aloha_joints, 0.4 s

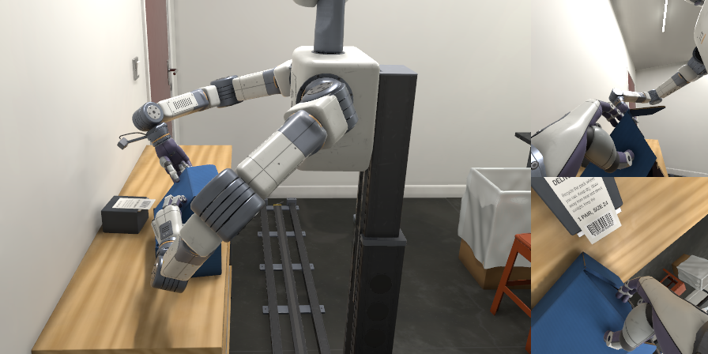R joints 68 41 -80 93 106 -95 130, 437 -116 170, -46 75 -47, -22 -62 -76, 60, tips 15 9 124, 24 84 125, 6 84 125, -10 40 66, -21 39 60. L joints 65 52 -120 93 35 66 53, 392 96 172, -23 -93 -28, -46 36 -81, 53, tips 16 -14 124, 24 -85 125, 6 -80 124, -10 -40 63, -21 -39 57. Torso joints 794. Base. Camera 218 1297 730, -2 -94 -35, -100 1 1
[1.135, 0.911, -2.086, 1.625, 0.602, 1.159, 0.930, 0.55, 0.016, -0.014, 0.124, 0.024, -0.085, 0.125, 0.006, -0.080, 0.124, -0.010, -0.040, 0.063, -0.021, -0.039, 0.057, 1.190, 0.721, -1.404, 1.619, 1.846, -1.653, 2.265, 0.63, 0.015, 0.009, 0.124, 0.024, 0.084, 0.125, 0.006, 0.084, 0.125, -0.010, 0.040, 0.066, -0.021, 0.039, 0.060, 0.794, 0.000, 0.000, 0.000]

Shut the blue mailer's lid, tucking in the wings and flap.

[1.183, 0.896, -2.176, 1.637, 0.494, 1.133, 1.079, 0.61, 0.015, -0.010, 0.124, 0.024, -0.083, 0.125, 0.006, -0.085, 0.126, -0.010, -0.039, 0.064, -0.021, -0.040, 0.058, 1.207, 0.675, -1.481, 1.648, 1.750, -1.728, 2.297, 0.62, 0.015, 0.010, 0.124, 0.023, 0.083, 0.125, 0.007, 0.083, 0.125, -0.011, 0.040, 0.066, -0.021, 0.039, 0.059, 0.794, 0.000, 0.000, 0.000]
